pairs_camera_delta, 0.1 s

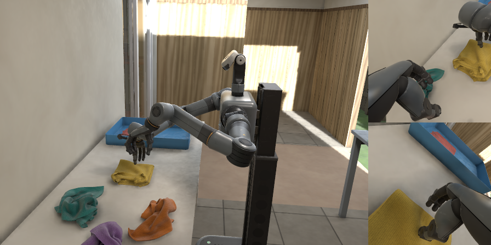R -269 213 1808, -4 99 16, 6 -16 99, 47, tips 17 15 124, 26 78 125, 6 78 125, -15 79 121. L -187 123 1397, -3 95 30, 94 13 -32, 50, tips 17 -14 124, 27 -80 125, 6 -80 125, -16 -80 121. Base. Camera 1605, 3 -95 -30

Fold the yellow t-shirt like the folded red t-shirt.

R: position x=+2 y=+9 z=+5 rotation rx=+0.0 ry=+0.3 rz=+0.1 grip=+2 thumb thumb_x=+0 thumb_y=+0 thumb_z=+0 index index_x=+0 index_y=+1 index_z=+0 middle middle_x=+0 middle_y=+1 middle_z=+0 ring ring_x=+0 ring_y=+1 ring_z=+0 | L: position x=+0 y=+0 z=+0 grip=+1 thumb thumb_x=+0 thumb_y=+0 thumb_z=+0 index index_x=+0 index_y=+0 index_z=+0 middle middle_x=+0 middle_y=+0 middle_z=+0 ring ring_x=+0 ring_y=+0 ring_z=+0 | base forward=+0 left=+0 turn_left=+0.0
